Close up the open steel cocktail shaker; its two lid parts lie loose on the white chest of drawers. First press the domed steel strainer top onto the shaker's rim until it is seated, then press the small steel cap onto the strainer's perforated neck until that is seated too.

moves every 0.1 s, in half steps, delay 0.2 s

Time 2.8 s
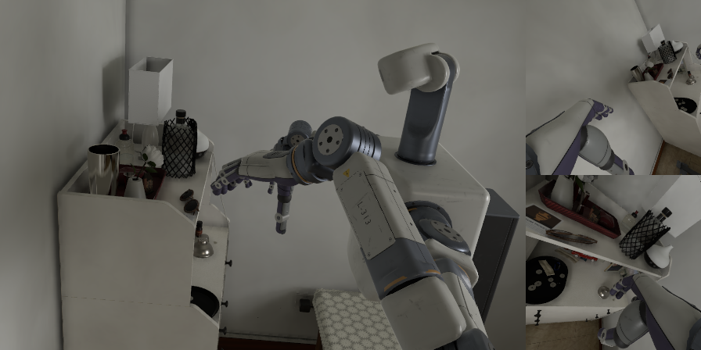C523 R520668634500600500413500550062t515508624i524585625m506586625r490540566l478539560e620643611 L508593444480595524576530443096t515512623i521394624m504394625r487393622l472396602e562595351

R515558517502512501500
R510548516501510498500
R507530511500506500500
hold
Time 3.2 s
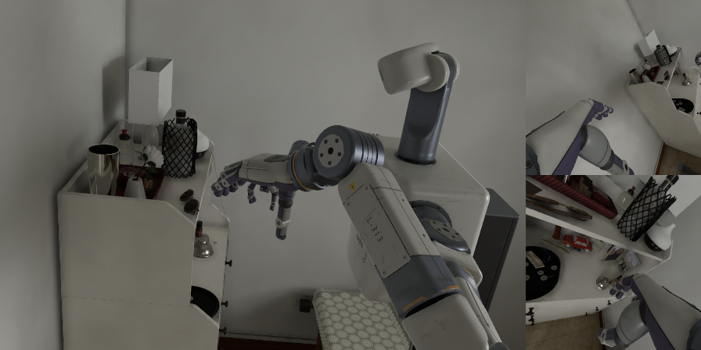C523 R524683639500600500419500559062t515508624i524585625m506586625r490540566l478539560e624647606 L508592441480594526573532440096t515512623i521394624m504394625r487393622l472396602e568597350

hold
hold
R500500500
R500502500 L500502500
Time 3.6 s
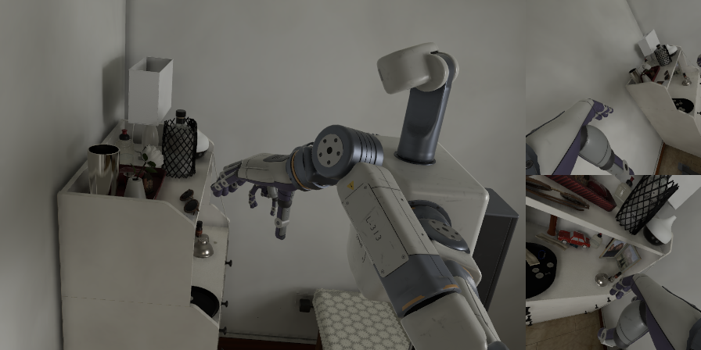C523 R525687640500600500421500561062t515508624i524585625m506586625r490540566l478539560e624649604 L508592441480595525573532440096t515512623i521394624m504394625r487393622l472396602e568597350

R500510500e500506503 L500508500e503508500
R500520500e500520503 L500522500e502520501
R500534500e499536502 L500534500e500536500
R500546500e498546499 L498546499e500546500
